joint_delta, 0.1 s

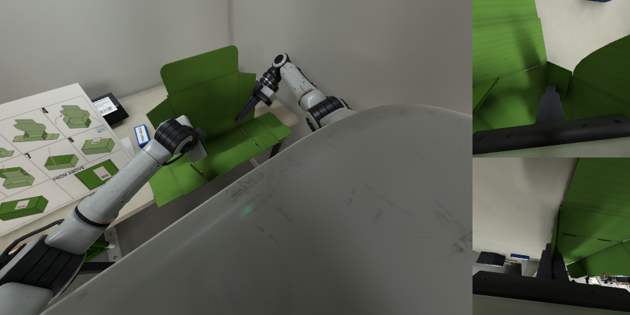R joints 45 37 -9 42 82 -105 79, 526 -346 845, 4 78 -63, -100 5 0, 2. L joints 54 -1 -73 85 -152 73 -21, 511 -162 844, 48 -37 -80, 85 -5 53, 0. Torso joints 357. Base. Head -37 57. Camera 126 -42 1312, 44 -33 -84, -60 -80 0

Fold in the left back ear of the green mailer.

R499498498497496504498498 L481547509566522496498500 B500500500
